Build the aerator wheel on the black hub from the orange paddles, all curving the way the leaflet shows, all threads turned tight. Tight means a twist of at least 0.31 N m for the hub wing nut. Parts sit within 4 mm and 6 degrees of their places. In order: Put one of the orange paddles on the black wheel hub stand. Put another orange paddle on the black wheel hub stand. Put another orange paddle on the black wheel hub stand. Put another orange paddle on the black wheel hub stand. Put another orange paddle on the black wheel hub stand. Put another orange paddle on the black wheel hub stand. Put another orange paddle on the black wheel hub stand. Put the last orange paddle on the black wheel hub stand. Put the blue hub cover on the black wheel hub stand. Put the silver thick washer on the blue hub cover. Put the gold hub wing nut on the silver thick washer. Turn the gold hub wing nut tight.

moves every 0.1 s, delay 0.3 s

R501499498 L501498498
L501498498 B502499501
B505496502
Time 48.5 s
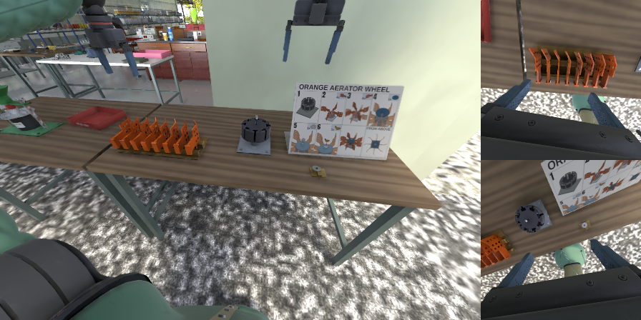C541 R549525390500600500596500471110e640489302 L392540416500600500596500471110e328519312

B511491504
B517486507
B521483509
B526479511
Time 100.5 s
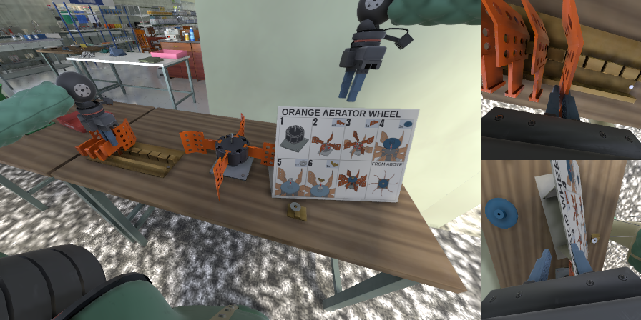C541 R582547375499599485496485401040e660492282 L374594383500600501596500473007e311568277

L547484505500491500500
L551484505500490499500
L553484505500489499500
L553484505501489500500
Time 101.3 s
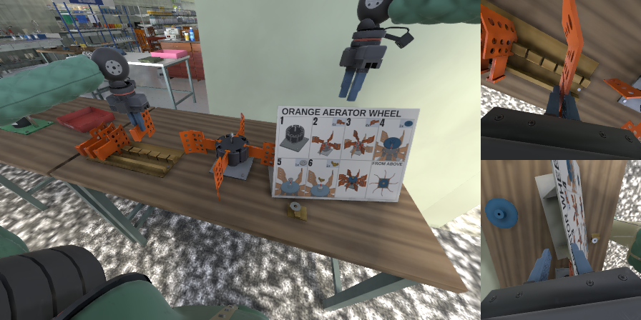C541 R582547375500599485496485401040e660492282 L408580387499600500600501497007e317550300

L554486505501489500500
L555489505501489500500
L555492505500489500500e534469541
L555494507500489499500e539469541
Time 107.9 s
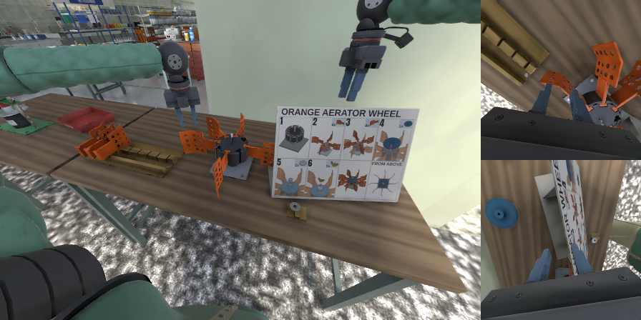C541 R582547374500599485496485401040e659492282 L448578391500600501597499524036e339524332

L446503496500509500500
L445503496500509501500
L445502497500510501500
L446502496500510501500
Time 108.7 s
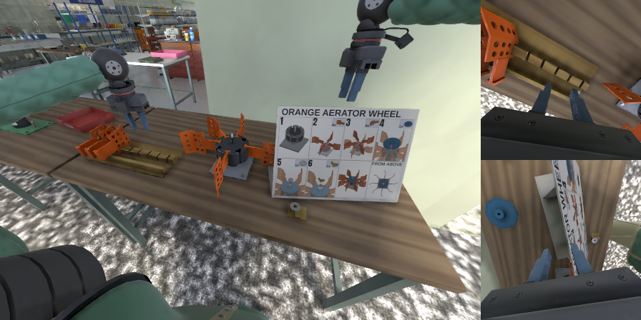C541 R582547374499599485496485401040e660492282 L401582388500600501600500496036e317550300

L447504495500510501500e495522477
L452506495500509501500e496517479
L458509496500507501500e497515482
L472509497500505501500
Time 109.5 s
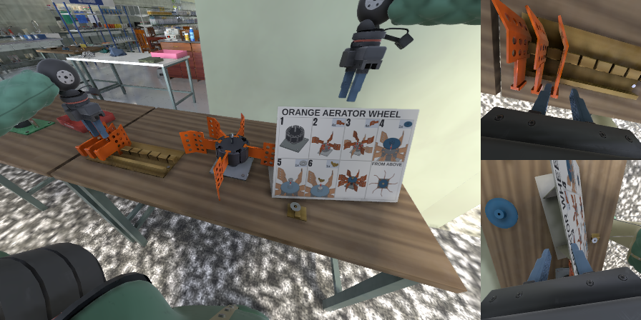C541 R582547375499599485496485401040e660492282 L363588386500600500596500473036e311569277

L501500499
hold
hold
hold
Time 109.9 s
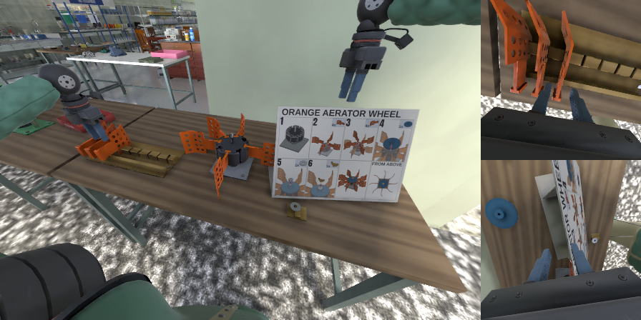C541 R582547375499599485496485401040e660492282 L362591386500600500596500472036e311570275

hold
L501497499
L502497499
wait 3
L500502498
L500508498500501501500
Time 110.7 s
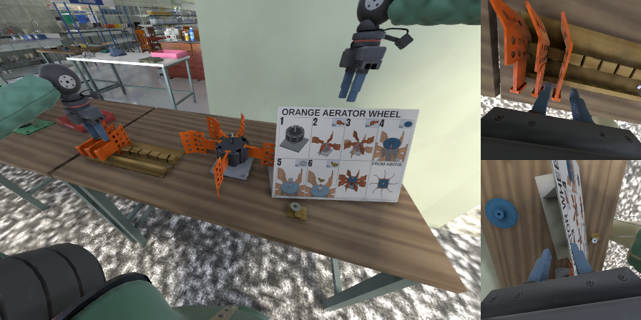C541 R582547375499599485496485401040e660492282 L362591386500600500596500472036e311570276

L500516499
L500521499
L500521499
L500518499e500502500
L501513499
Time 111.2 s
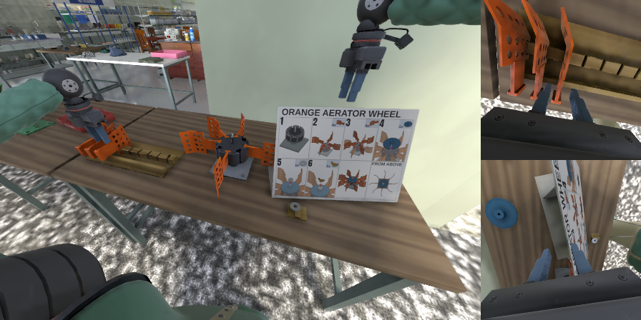C541 R582547375499599485496485401040e660492282 L362595386500600500596500471036e311570275

L501508498500500500464
L501503498
L500500499
hold
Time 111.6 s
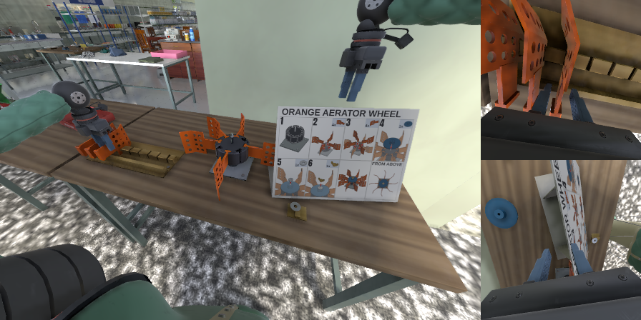C541 R582547375499599485496485401040e660492282 L362603386500600500596500471036e311571273

hold
hold
L501497499
L501491499
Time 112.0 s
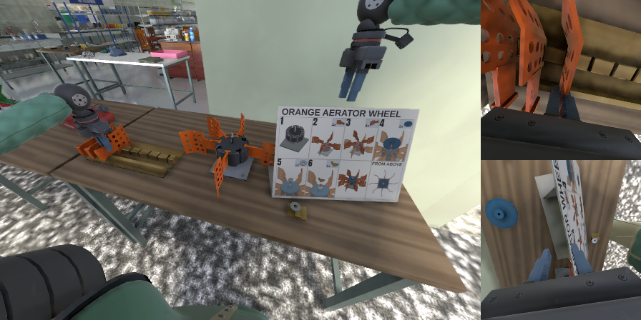C541 R582547375499599485496485401040e660492282 L362605386500600500596500471007e311571273

L501484499
L501473499
L501466498
L505470498500504500500e502495513
L510479497500509500500
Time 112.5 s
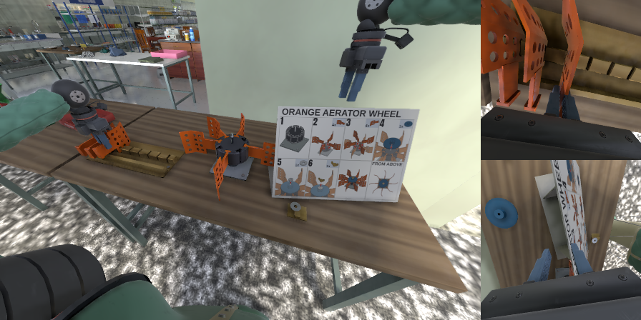C541 R582547375499599485496485401040e660492282 L362601386500600500596500471007e311571273

L519485495500518500500
L528488493500528500500
L536490492500536500500
L541490491500540500500
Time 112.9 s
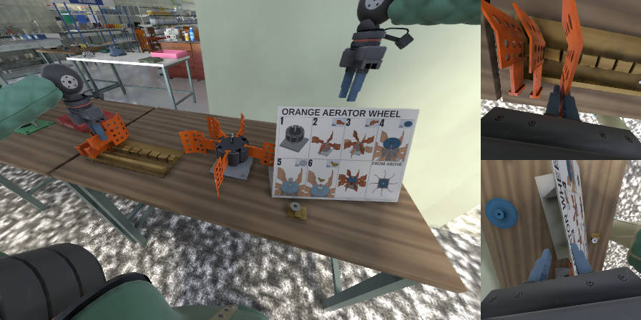C541 R582547375499599485496485401040e660492282 L365590386500600500593500462007e311569276

L543491490500542500500e504488520
L542492489500541499500
L542492490500542499500
L541494490500541500500
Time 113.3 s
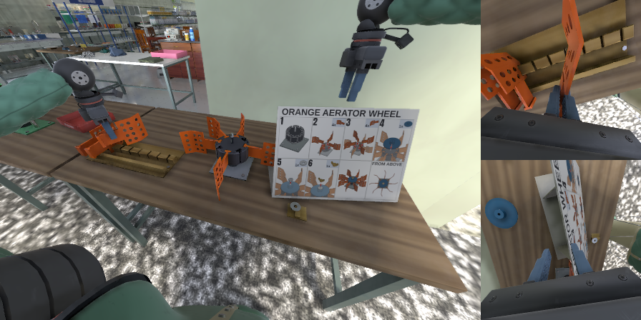C541 R582547375499599485496485401040e660492282 L380587382499600500560501420007e312565281

L543493490500542500500
L542492490500542499500
L542492489500542499500
L542492490500542499500
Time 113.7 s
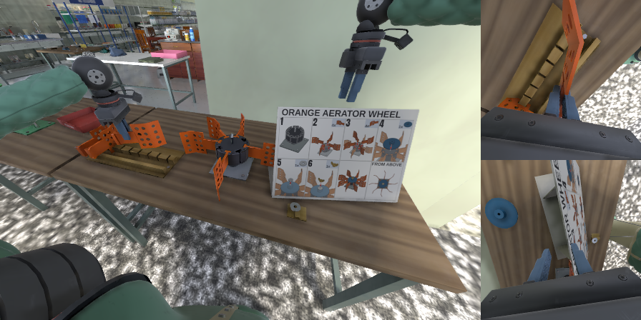C541 R582547375500599485496485401040e660492282 L395585379499600500511500401007e313560288

L541492490500541500500
L541493491500541500500
L541493491500541499500e515475530
L542493491500542499500e518473532
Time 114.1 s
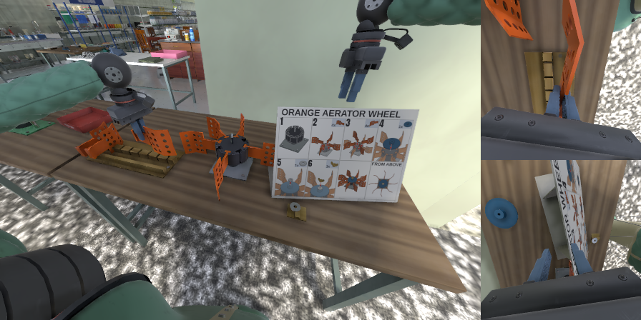C541 R582547375500599485496485401040e660492282 L415582374500600500445500417007e316552298

L541492492500541500500e518473532
L541493492500542500500e521473533
L541494493500542500500e522473533
L540494494500541499500e525476533
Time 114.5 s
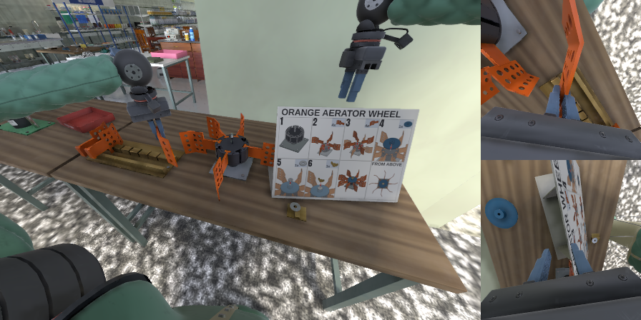C541 R582547375500599485496485401040e659492282 L432580371500600500407500464007e322542309

L540495494499541499500e528476534
L540496495500541500500e527478533
L538497496500539500500e528480532
L536498496500537499500e529484530
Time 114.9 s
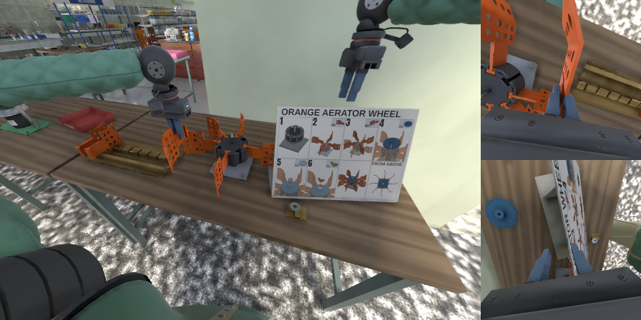C541 R582547374500599485496485401040e659492282 L449578368500600500403500525007e330531322

L529499496500530499500
L523501497500525500500
L517503498500518500500
L513504498500513500500
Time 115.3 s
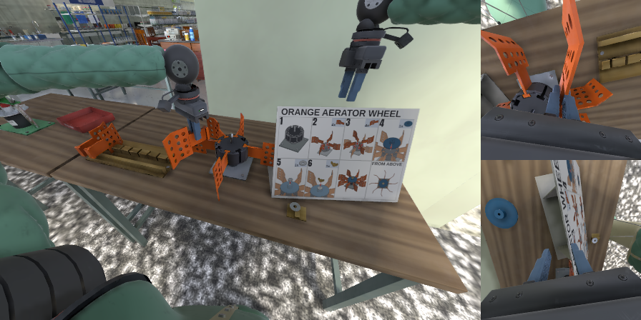C541 R582547374499599485496485401040e659492282 L463577367500600500427500568007e341522334

L508506498500507500500
L504506498500503500500
L501506499
L500505499e503500503
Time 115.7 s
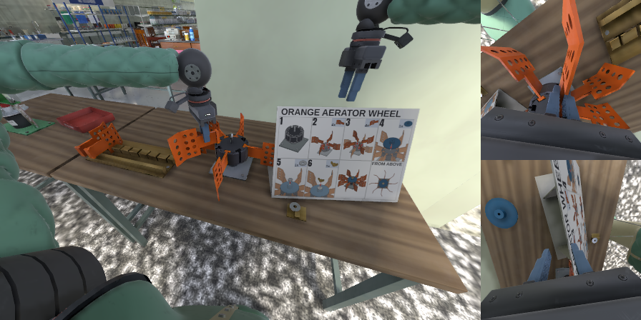C541 R582547374500599485496485401040e659492282 L471580366500600500451500587007e348520341

L501503499
L501501499
L501500499
hold
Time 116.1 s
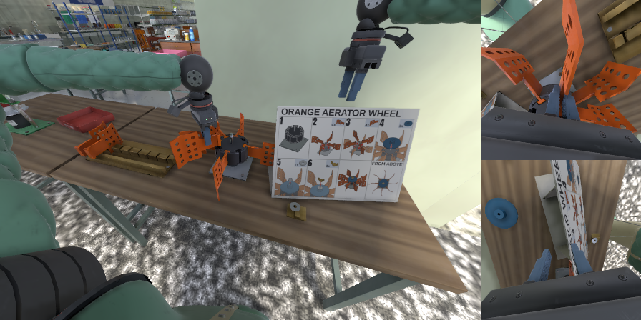C541 R582547374500599485496485401040e659492281 L471583366500600499452501588007e348521341

hold
hold
hold
L501500498
L501502498
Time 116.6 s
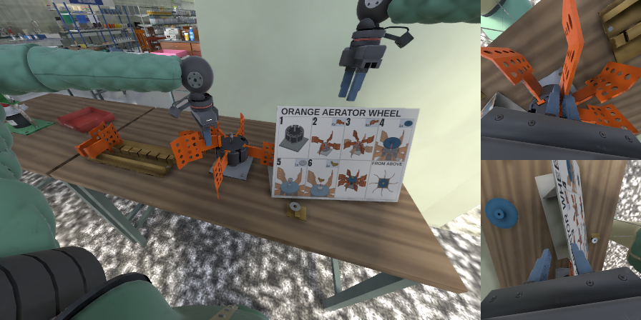C541 R582547374499599485496485401040e659492281 L471583367500600500452500588007e348521342

L501504499
L501504499
L501505499
L500506499
L500504498500500500500
